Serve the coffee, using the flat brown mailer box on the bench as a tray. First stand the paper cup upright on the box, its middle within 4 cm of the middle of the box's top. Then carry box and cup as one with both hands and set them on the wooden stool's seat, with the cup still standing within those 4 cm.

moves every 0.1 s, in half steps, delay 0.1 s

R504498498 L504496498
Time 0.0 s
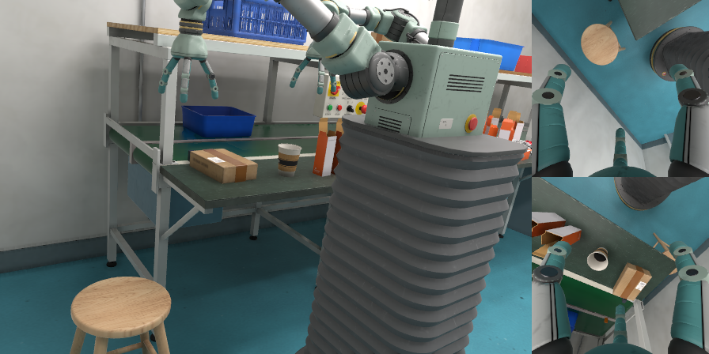C517 R545530618500600500418500443142t500418647i571541647m429541647e612473640 L453537539501600500582500557142t500582647i571459647m429459647e490457482

Lt500502499i502499499m498499499
Lt500510495i509495495m491495495
Lt500519488i517490489m483490489
Lt500522483i521488484m479488484
Lt500518485i516491486m484491486
Lt500509491
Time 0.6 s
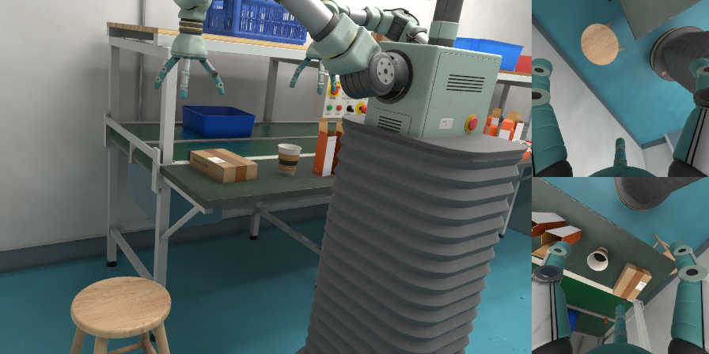C517 R545530618500600500418500443142t500418647i571541647m429541647e612473640 L453537539501600500582500557142t500606630i591447632m409447632e490457482

Lt500503497
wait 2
Le492512501
Le484528492
Le476542484
Le474548483
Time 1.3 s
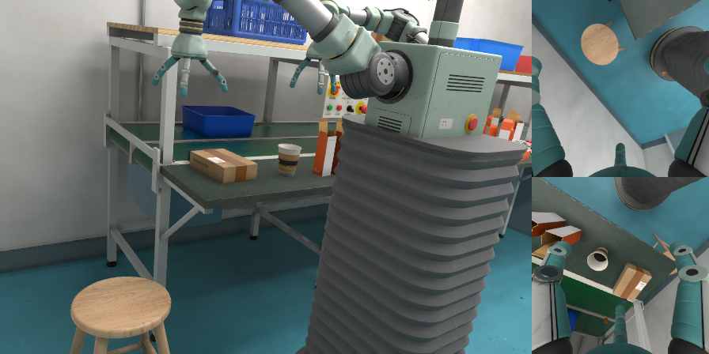C517 R545530618500600500418500443142t500418647i571541647m429541647e612473640 L453537539501600499582500557142t500609627i592447631m408447631e488461480

R502498499500498500500t500507500i494497500m506497500 L503500497e478546483
R503498503500494500500t500512500i490494500m510494500 L508508493501500502500e484536483
R502500506501484502500t500511500i491495500m509495500 L515520483501502502500
R502500510503472501500t500506501i492495502m508495502 L522536469502504504500
R499504513503460503500t500495500i500500499m500500499 L531556455504506505500
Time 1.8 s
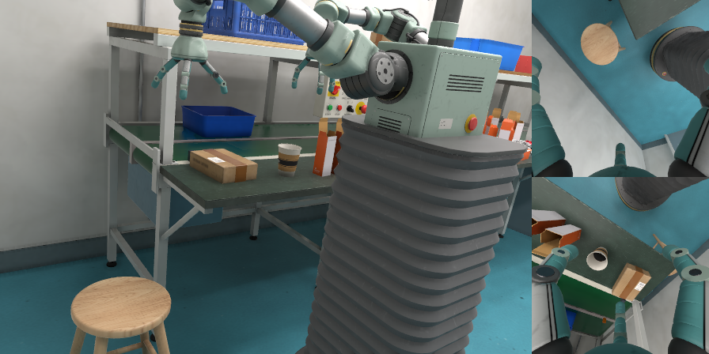C517 R545530618500600500421500439124t500430647i561535647m439535647e612473640 L454539538500600500582500557142t500609627i592447631m408447631e485469474

R497508519505446502500t500498499i500500499m500500499 L540576439505508507500
R496512521505438502500t500501499 L546590432505508507500
R495518524505432502500t500508501i491495501m509495501 L548596431505510507500
R495520526504430500500t500502500i500500499m500500499 L548594444505510507500
R496524528504430500500i502501500m498501500 L546586469506510509500
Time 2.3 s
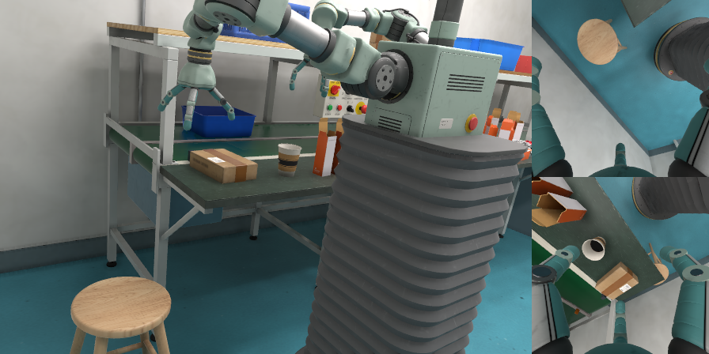C517 R544533622498600503449501414120t500431647i558534647m442534647e613473640 L461555526496600503585502553142t500609627i592447631m407447631e487481459

R497526529506428500500 L540576499506510509500
R496530528507428501500i502501500m498501500 L531562539506510509500e471582509
R495530526507430501500 L521546567505510507500e456642524
R495526519506442500500 L511530580505508507500e456704535
R496520517504452500500 L505518576504506505500e467714552
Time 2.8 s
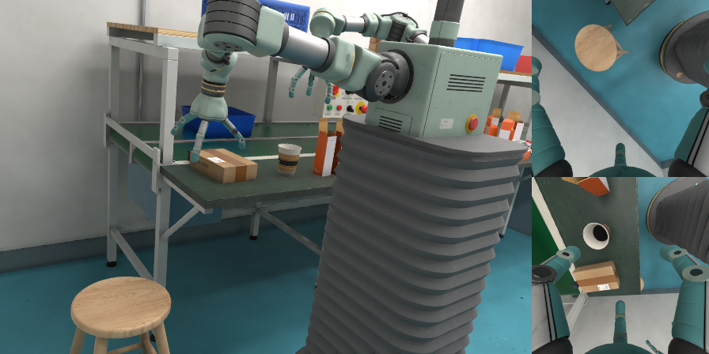C517 R542540629496600506504506400122t500431647i560534647m440534647e613476642 L468572530490599508589505545142t500609627i592447631m408447631e483504457

R497518514504458500500 L506510573504504505500e477682565
R500522515504454500500 L509510585505506507500
R499528520506444500500 L510512610506508509500
R497534525508436499500 L510516632506510509500e471572631
R496538528508430499500 L508518641506510509500e471538635
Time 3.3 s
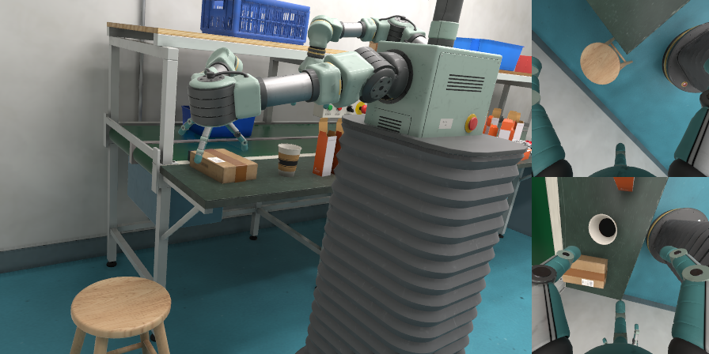C517 R541544632494600507536509407122t500431647i560534647m440534647e613479643 L469576546487598512591507541142t500609627i592447631m408447631e479531470

R493542526508428499500 L508518641506510509500e473508630
R495542524508428499500 L507518640506510510500e479494623
R495544524510428498500 L509518639508512510500e486490624
R495544526511428500500 L509518639508512510500e494492623
R496548528510428498500 L509520639508512510500e500490621
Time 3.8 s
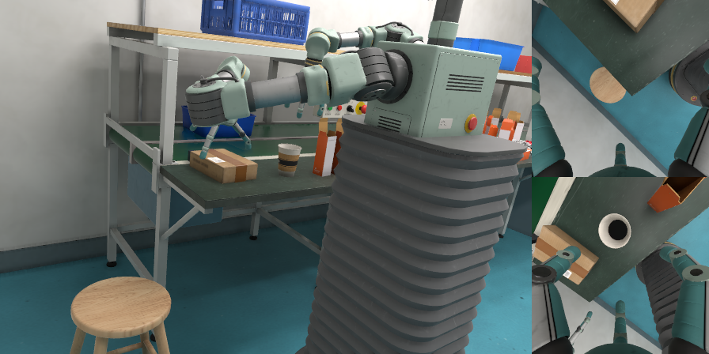C517 R538555639491599510581513443122t500431647i560534647m440534647e613484645 L470581581482597518593511534142t500609627i592447631m408447631e473534504

R496548528510428498500 L509520639508510510500e507488624
R495548526512428497500 L509520639507510508500e514486624
R495550526512428497500 L510518641507510508500e523488625
R495550526512430497500 L508518637507510508500e530492622
R495552526512432497500 L509518633508510510500e539500618
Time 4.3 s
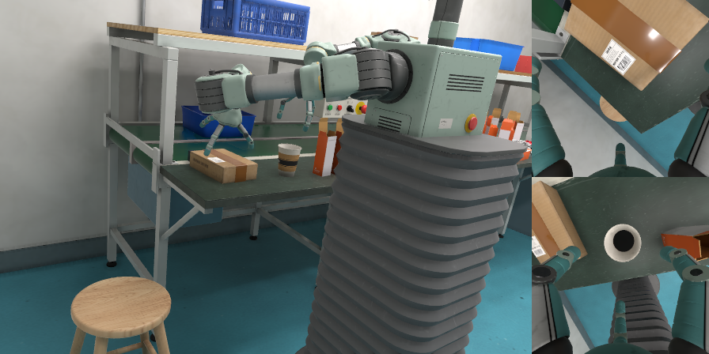C517 R537565644487599511598514489122t500431647i560534647m440534647e613489646 L471586608478595523595515528142t500609627i592447631m408447631e475532525

R496548523512436497500 L507516618507510508500e541496606
R497540519510446498500 L508514598505508507500e541498591
R499530513508458499500 L506508573504506505500
R499520509504472500500 L506506547
R502510504503484501500 L503500524503502503500
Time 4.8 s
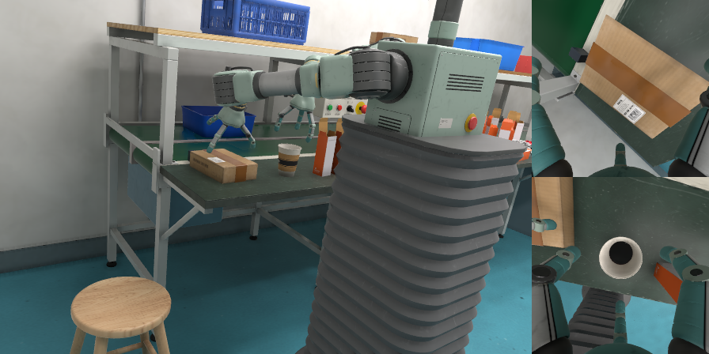C517 R535575649484598512593511534122t500431647i560534647m440534647e612495647 L472590633475593528596519522142t500609627i592447631m408447631e483530546

L504498509
hold
hold
hold
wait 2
R506496498 L503494497
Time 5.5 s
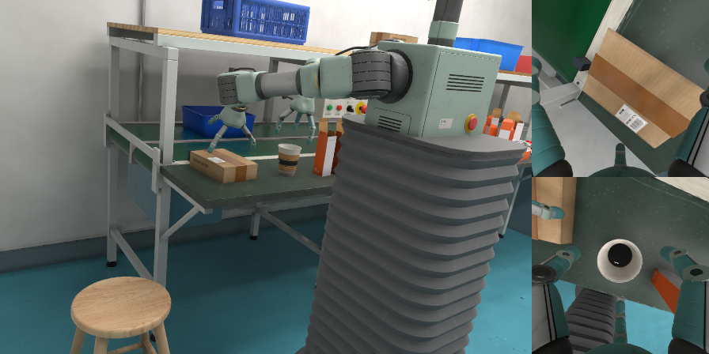C517 R535577650483598512591511541122t500431647i560534647m440534647e612496647 L472591637474592530596520522142t500609627i592447631m408447631e484531549

hold
hold
L504496498
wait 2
R501496497 L504508498
L503522497
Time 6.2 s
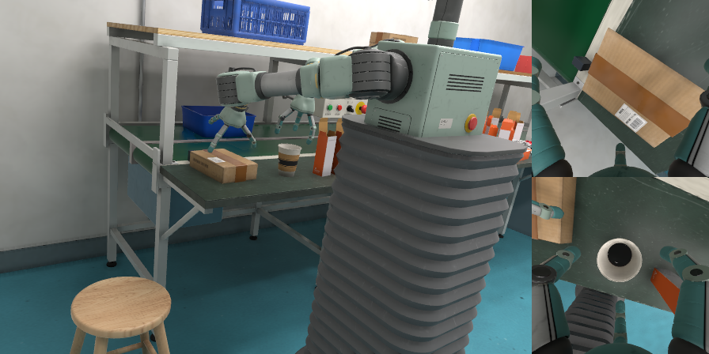C517 R535577650483598512591511541122t500431647i560534647m440534647e613496647 L472590637474592530596520522142t500609627i592447631m408447631e484531548

L504542494
L502552495t500495504i498501501m502501501
L502548495t500497502i496502503m504502503
L503536497t500490507i486508510m514508510
L503518497t500498502i496502503m504502503
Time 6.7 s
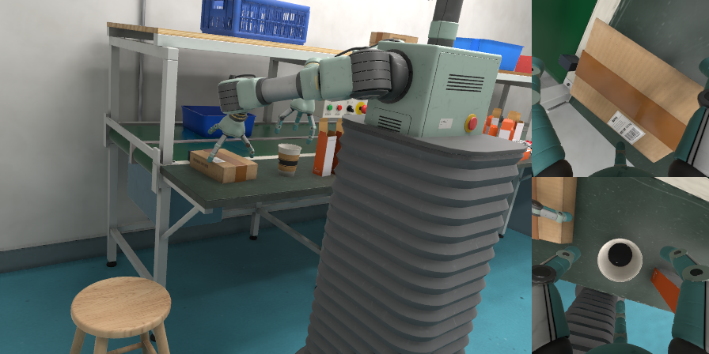C517 R535576650483598512591511541122t500431647i560534647m440534647e613496647 L472600636474592530596520522142t500604631i587450635m413450635e486536548

Li503498497m497498497
L504500498m493496495
Lt500497503i494503504m505503504
Lt500488510i490506508m510506508
Lt500488509m509505506
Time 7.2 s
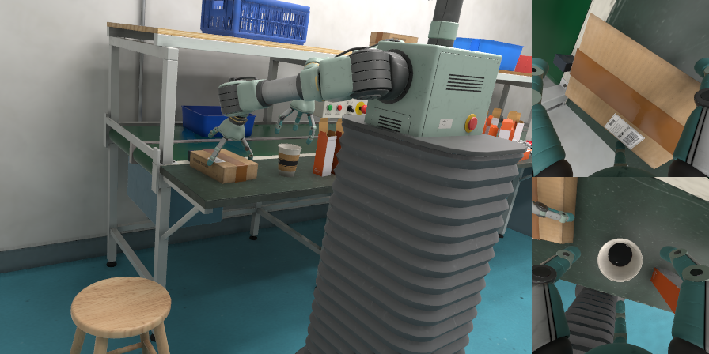C517 R535576650483598512591511541122t500431647i560534647m440534647e612496647 L472602636474592530596520522142t500601634i585451636m414450636e486537548

Lt500494504m503502501
Lt500496502i495503503m509506505
Lt500487505i483510507m521514510
Lt500476509i469518509m535522513
Lt500473509i467519507m537525512
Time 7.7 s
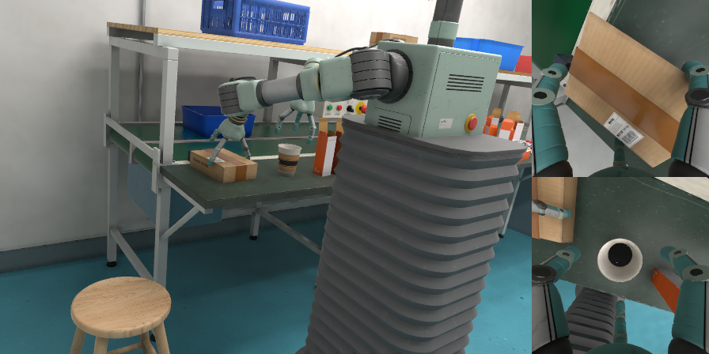C517 R535576650483598512591511541122t500431647i560534647m440534647e612496647 L472602636474592529596520522142t500592640i563463648m423450640e486537548

Lt500482507i486508503m524522510
L507496495500496500500t500489504i507496499m507520506
L509498490500488500500t501494502i518489496m500518504
L516498481500476500500t501495502i519489495m497515502e499486507
L521498472500464500500t501496503i516491495m498511502e497478508
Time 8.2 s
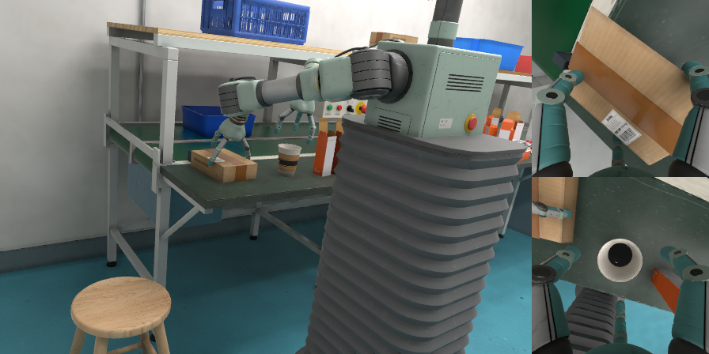C517 R535576650483598512591511541122t500431647i560534647m440534647e613496647 L473602635473592528594520527142t500594639i562464648m424451641e486537548

L528498467500456500500t501496502i512493495m498508501e497472510
L529500465500454500500t501496502i509495496m499506501e500470515
L530500466500452500500t501496502i507496497m499505501e503468518
L529500465502452499500t501497501i505497497m499504501e503462523
L529500465501450497500t501495503i501499499m500506502e505466524
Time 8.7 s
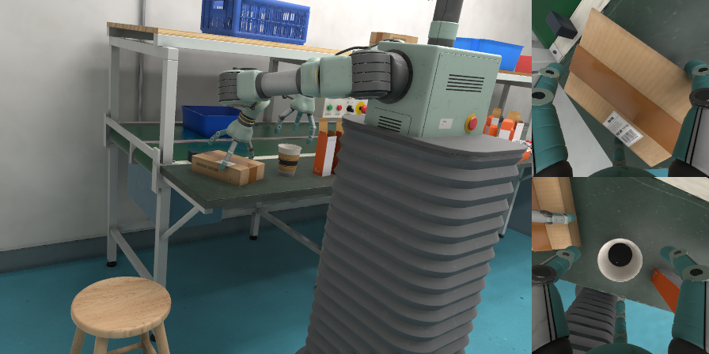C517 R535576650483598512591511541122t500431647i560534647m440534647e613496647 L478602627465592518580520556142t500595638i577455642m420451639e485529550

L529498465502450499500t501491505i494503503m506510505
L529498465500450500500t501484507i484509506m515516508e512482523
L529498465500452500500t501475509i471517508m528524511e511486521
L529498465500452500500t501476509i475515506m526525510
L530500466500450500500t501484507i494504502m513520508e513492521
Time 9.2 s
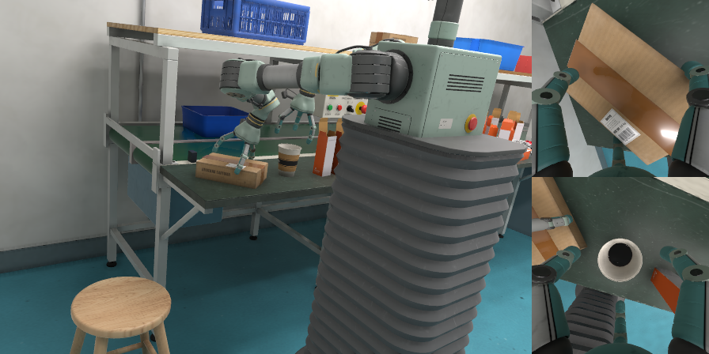C517 R535576650483598512591511541122t500431647i560534647m440534647e613496647 L483602620461592506559520579142t500592640i557467649m426450641e485524553

L531498464500450500500t501490504i510494498m501518504e513490521
L529498465500450500500t502493504i517490496m497515503
L529498465500450500500t502494503i516491495m497511502
L530500466500452500500t502495502i513493495m499508501
L530500466500454500500t501496502i510494496m499507502
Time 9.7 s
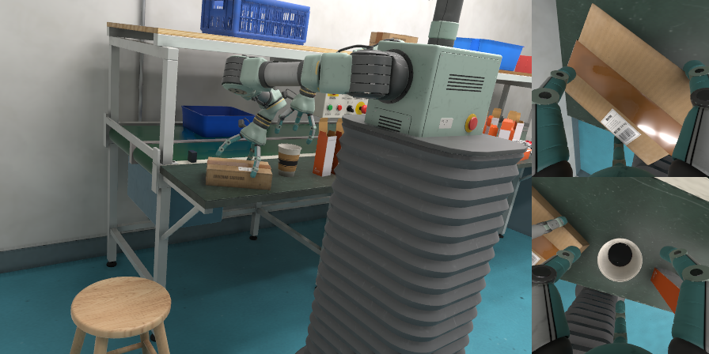C517 R535576650483598512591511541122t500431647i560534647m440534647e612496647 L489602612462592492527519594142t500595639i567461646m422451640e487522555

L527500470500456500500t501497502i508496497m499506502
L520498475500466500500t501497502i506497497m499505501
L515498483500476500500t500497502i502499499m500503501
L509498490500486500500t500498501i499501500m500501500
Lt500499500i497501502m500500499
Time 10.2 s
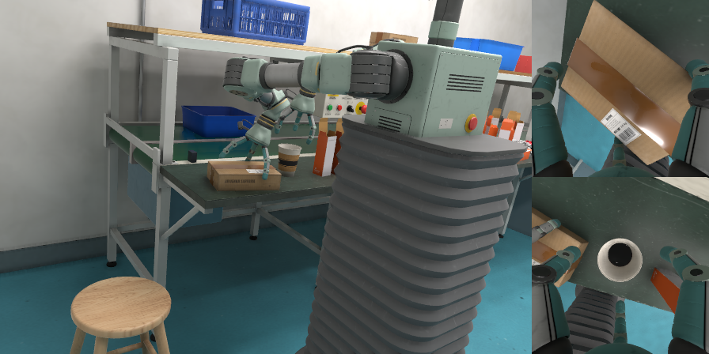C517 R535576650483598512591511541122t500431647i560534647m440534647e612496647 L494602607465592482502519598142t500597638i577456642m421450640e487523556

Lt500501499i499500501m498499498
Lt500502498i502499500m496499497
Lt500504497i503498499m495498497
Lt500508493i514492489m488496492
Lt500508493i515491488m487495491
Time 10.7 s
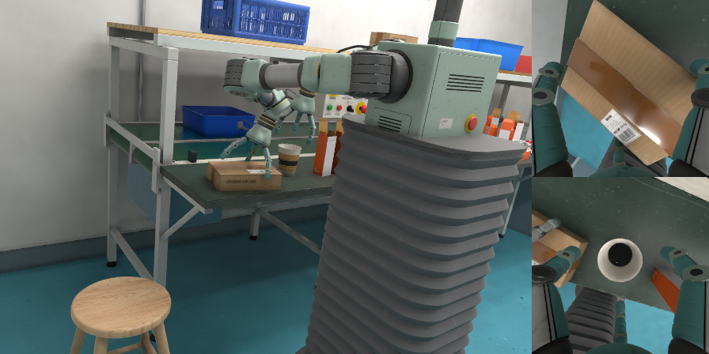C517 R535576650483598512591511541122t500431647i560534647m440534647e612496647 L494602607466592482501520598142t500602633i580454641m415448635e487523556

Lt500504496i512493490m492498495
Lm499501500
Lt500499501i501499499
R504498498 Lt500499501
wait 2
R502508499t500503500i498499500m502499500 L502490499
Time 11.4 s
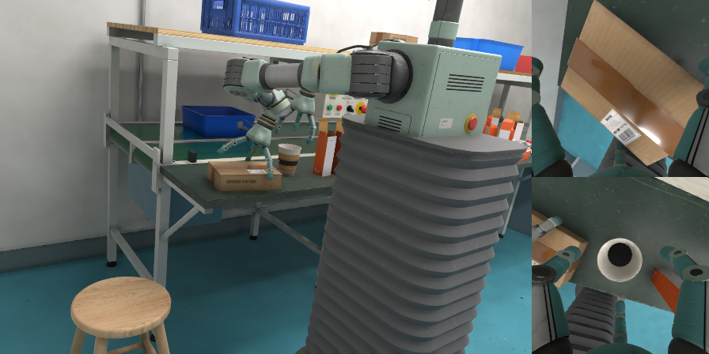C517 R535576650483598512591511541122t500431647i560534647m440534647e613496647 L494602607466592482501519598142t500605630i591447632m408447632e488523556

R499524498t500507501i493496501m507496501 L501480497
R497548499t500502500i499499500m501499500 L498462496
R496566500t500505500i495497501m505497501 L491450493502500499500t500495504i496503503m503502502
R496578500502498499500t500498500i499500500m501500500 L476450488505502496500t500487510i489507508m510506507
R496576502t500502500i494497500m506497500 L458458481509504490500i489506508m510506507
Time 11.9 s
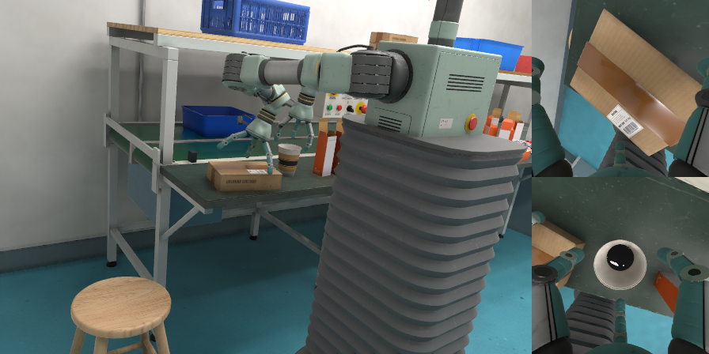C517 R535587650483598512591510541111t500436647i555532647m445532647e610503647 L492595606466593483501518598142t500600635i587450635m412449634e485518554

R496566500t500503499i498499499m502499499 L437474472511506485500t500488508i491505507m509505507
R498552501500500500500i498499499m502499499 L421486465514506481500t500490507i490506508m510506508
R499536498t500503500i498499500m502499500 L411496461516506481500t500491506i490506507m510506508
R502520499t500507500i495497500m505497500 L408502460518506480500t500492504i489506505m511507506
R502508499t500511500 L406502460518506480500t500492502i489507502m513507503
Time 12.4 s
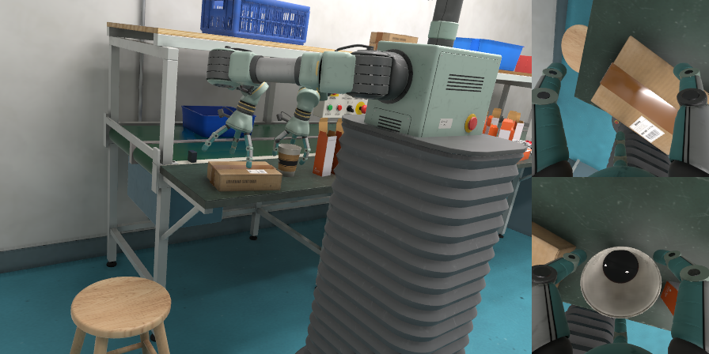C517 R534598650484598512590510541103t500440646i551530647m449530647e608511646 L478592600477597493507509599142t500585645i573458645m425457645e477517540

L408502460520506479500t500493501i494504501m512507501
Rt500500501i496498500m504498500 L408500460520506479500t500495500i496503500m504502500
Rt500498500i496498500m504497500 L408502460518506480500t500495500i496502500m502502500
Rt500499500 L417500465517506482500t500498500m501501500
Rt500503500i498499500 L429500468514504486500t500498500
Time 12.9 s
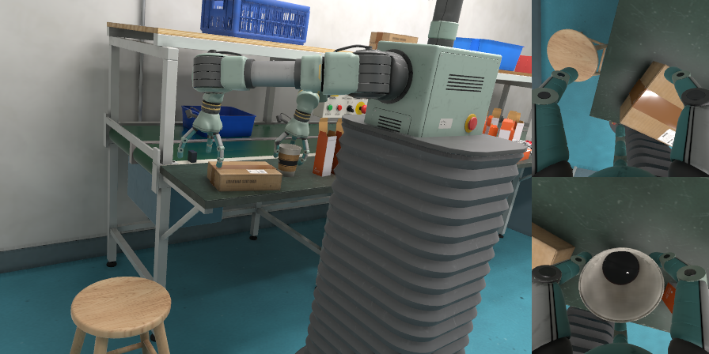C517 R533599650484598512590510542088t500447647i545526647m455526647e608512646 L457594592493600507511494599130t500574647i562464647m437464647e472520521

Rt500502500i496498500m504498500 L450500477511504489500t500501500
Rt500505500i492495499m509495499 L470498484506502493500t500496501i494504501m506503501
R504498498t500502500i498498500m502499500 L489498494t500497500i501500500m500500499
Rt500501500i502501500m497502500 L497496499502500499500t500496500i497502501m503502501
Rt500499500i503502500m496503500 Lt500500499i503498499m497498499
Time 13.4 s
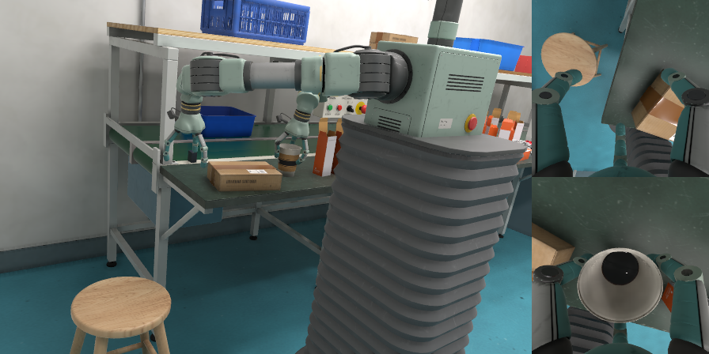C517 R534599650483598512590510541079t500451647i541523647m460523647e608512646 L448594589500599513513487598122t500571647i559466647m441466647e471522515

Rt500504500i500501500m504498500
Rt500505500m504498500 L504496498
Rt500505500i499500500m504498500 Li501499500
Rt500499500m501500500
Rt500503499i495497499m505497499
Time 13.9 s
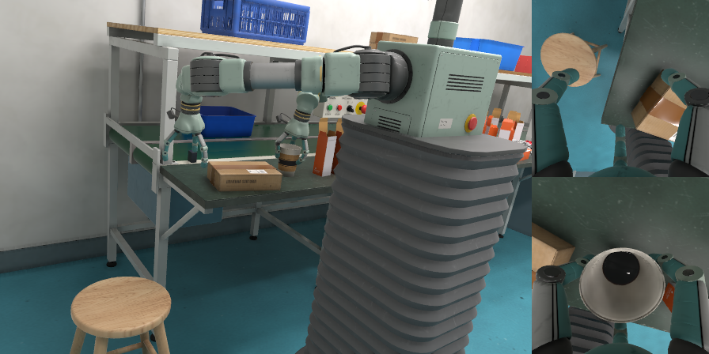C517 R533599650484598512590510542078t500454647i542525647m461523647e608512646 L448594589500599514513487598126t500571647i562464647m438464646e471522515

Rt500507499i491494499m509494499
Rt500510499i488493499m512492498
R502492499t500509499i489493499
R501486497
R498470494
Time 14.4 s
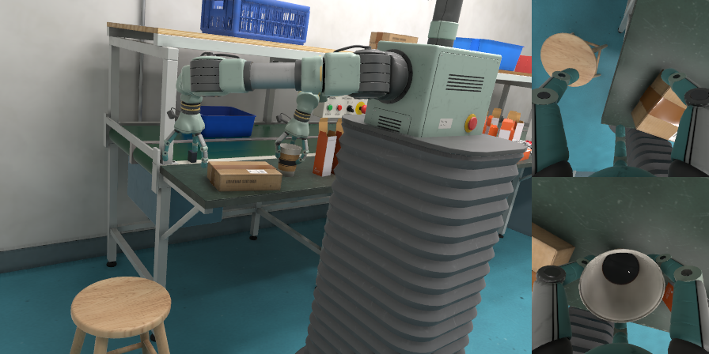C517 R533599650484598512590510541074t500456646i540524647m462522647e608512646 L448594589500599513513487598126t500571647i562464647m438464646e471522515

R495454489500498500500
R489436483500496500500
R483424474500494500500
R472420464500492500500
R462426455500490500500
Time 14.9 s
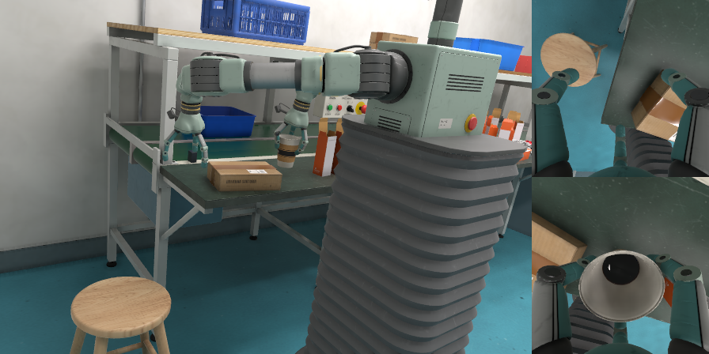C517 R531588647483598512589510544073t500456646i540523647m463521647e607505646 L448594589500599513513487598126t500571647i562464647m438464646e471522515

R451442442500486500500
R441458433500484500500
R432476422500480500500
R424490414500478500500
R420498409501478502500
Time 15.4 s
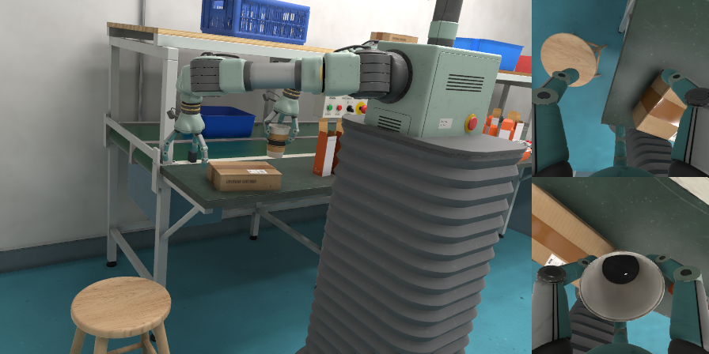C517 R518578634482598510584510554072t500457646i540523647m463521647e597499639 L448594589500599513513487598126t500571647i562464647m438464646e471522515

R419500408499478503500
R420500409499478503500
R424500414500480500500
R436500427500482500500
R450498440501486502500
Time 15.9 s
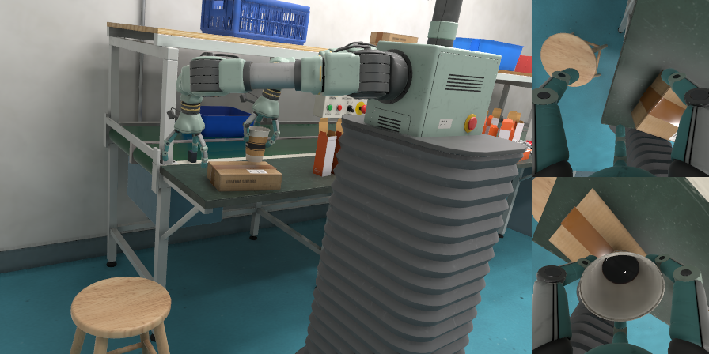C517 R500579615481598507574510566072t500457646i540523647m463521647e581502624 L448594589500599513513487598126t500571647i562464647m438464646e471522515

R468498459501490502500
R483498474501494502500
R493496488
R500496496
hold
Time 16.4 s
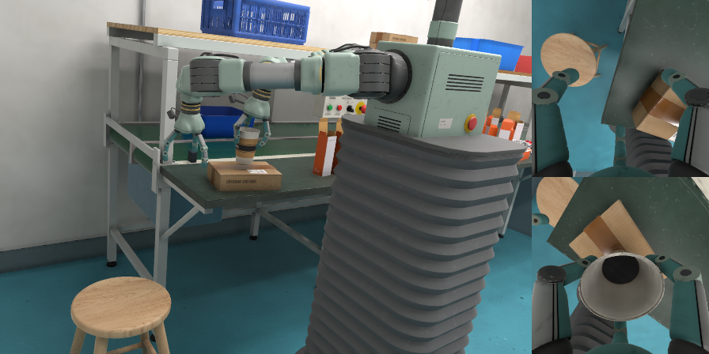C517 R493579608480598506570510571071t500457646i539523647m463521647e574505614 L448594589500599513513487598126t500571647i562464647m438464646e471522515

hold
hold
hold
hold
hold
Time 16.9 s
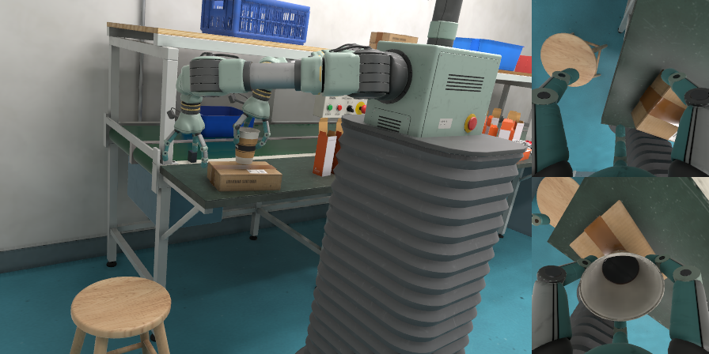C517 R493579608480598506570510571071t500457646i539523647m464521647e574505615 L448594589500599513513487598126t500571647i562464647m438464646e471522515

R506496500
hold
hold
hold
R504500498
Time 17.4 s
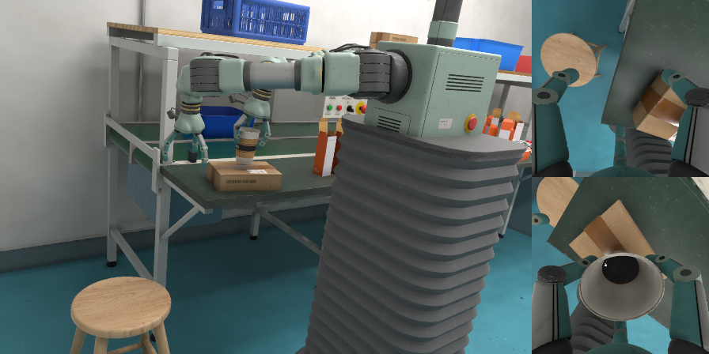C517 R493579608480598506570510571071t500457646i539523647m464521647e574505615 L448594589500599513513487598126t500571647i562464647m438464646e471522515

R502506499
R499514498
R499518498
R499516498
R502512499t500505499i492496498m507496498
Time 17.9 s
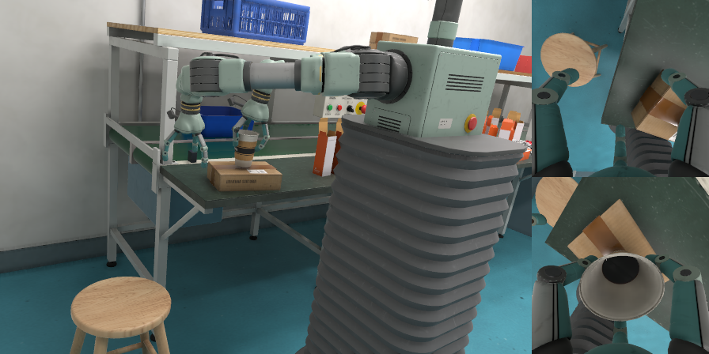C517 R493583608480598506570510571071t500457646i539523647m464521647e573507614 L448594589500599513513487598126t500571647i562464647m438464646e471522515

R504506498t500502500i497499500m502499500
Rt500499500i501500500m499500500
Rt500498500i502501500m498501500
Rt500496500i503501500m498501500
Rt500496500i504502500m497502500
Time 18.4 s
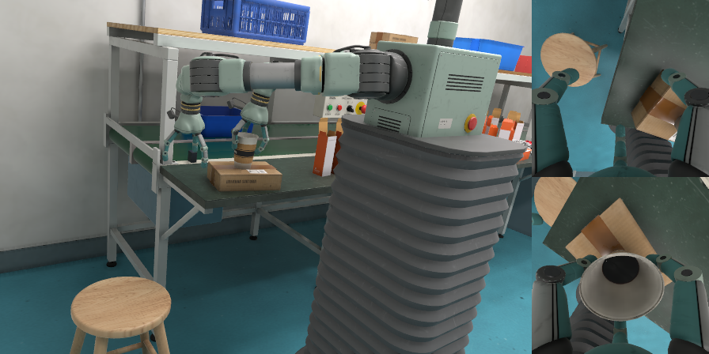C517 R492584607480598506570510571076t500454646i541524647m461522647e573508613 L448594589500599513513487598126t500571647i562464647m438464646e471522515

Rt500488500i510505500m489506500
Rt500484500i513507500m485509500
Ri510505500
hold
hold
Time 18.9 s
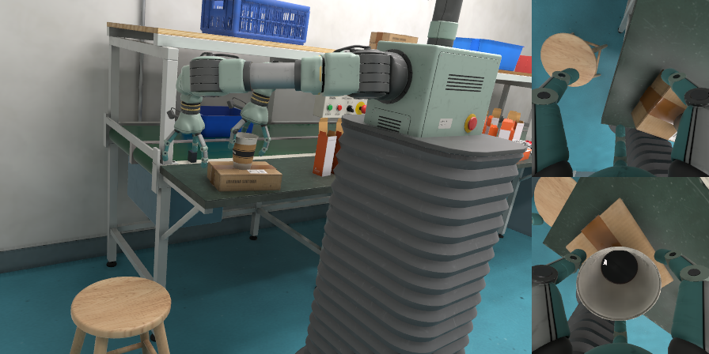C517 R492584607480598506570510571108t500437646i554531647m446531647e573508613 L448594589500599513513487598126t500571647i562464647m438464646e471522515

hold
hold
hold
hold
hold
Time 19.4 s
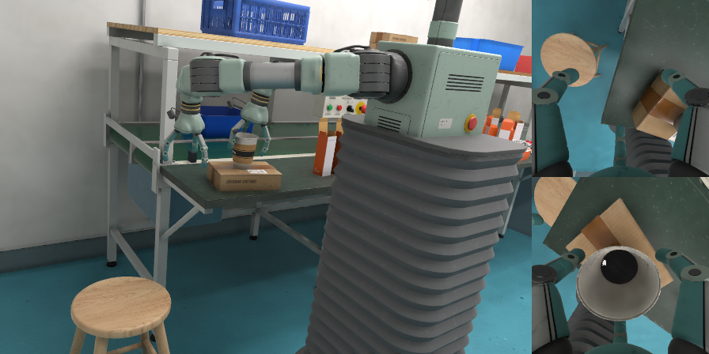C517 R492584607480598506570510571110t500437646i554531647m446531647e573508613 L448594589500599513513487598126t500571647i562464647m438464646e471522515

R504490498t500497500i503502500m497502500
R506480498
R507462497
R510446498
R516434498499498503500
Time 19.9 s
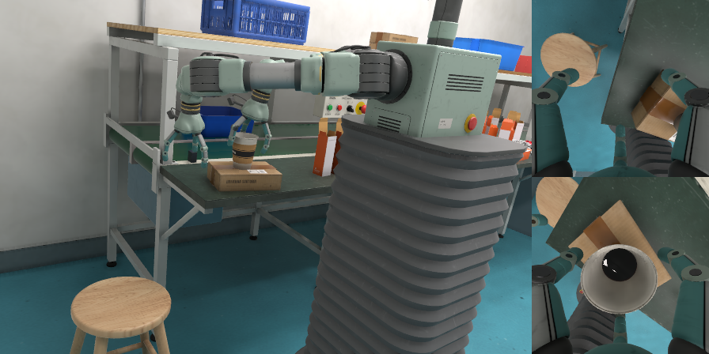C517 R493580607480598506570510571115t500434646i557533647m443533647e573506614 L448594589500599513513487598126t500571647i562464647m438464646e471522515

R525430503500496504500t500507500i497498500m503498500
R541440511500492511500t500515500i490495500m510494500
R562454525500490517500t500513500i490495500
R584474537500484526500t500507500i490495500m510495500
R601490546498480533500
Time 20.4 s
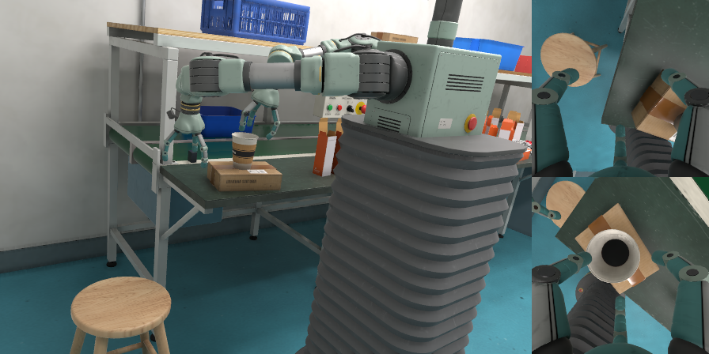C517 R500568610473596505566515574093t500448647i548528647m452528647e581496623 L448594589500599514513487598126t500571647i562464647m438464646e471522515

R610510548500478537500t500502500i490494500m510494500
R610528548499476539500t500505500i490494500m510494500
R604544544501476539500t500507500i490494500m510494500 L506500500
R594556540499476541500t500511500i491494500m505497500 L512504502
R572570529499474541500t500512500i495497500m505497500 L525510507
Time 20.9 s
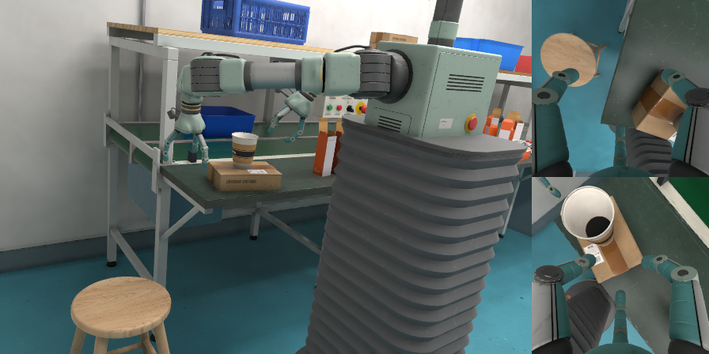C517 R523573621444583498543532584066t500456647i534520647m465520647e617503650 L449594589500599513513487598126t500571647i562464647m438464646e471522515

R551582520500474543500t500501500i498499499m502498499 L533516512
R520592507500474543500t500509498i486492496m515491496 L536526514
R497596497502476542500t500504500i499499500m502499500 L533534512
R478592489502480536500t500511498i490494497m510494497 L523538508
R472580485501484528500t500499501i505503502m495503502 L514540503
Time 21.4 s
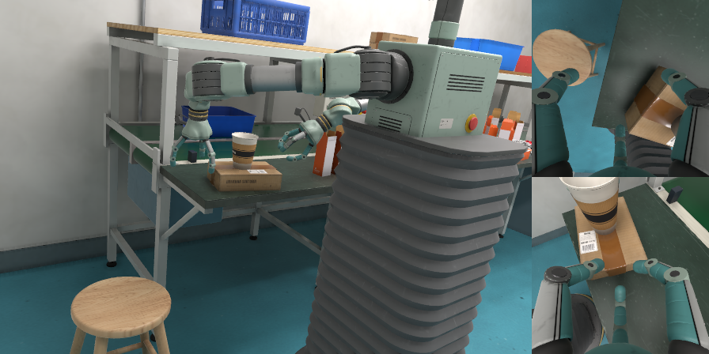C517 R526593623423562485515541590046t500467646i526515645m474515645e635532653 L455601592500599513513487598126t500571647i562464647m438464646e472525517

R475560486500490517500t500498501m496503501 L506538500
R480542487 L504534498
R485524491 L504524498
R491514495 L502512499
hold
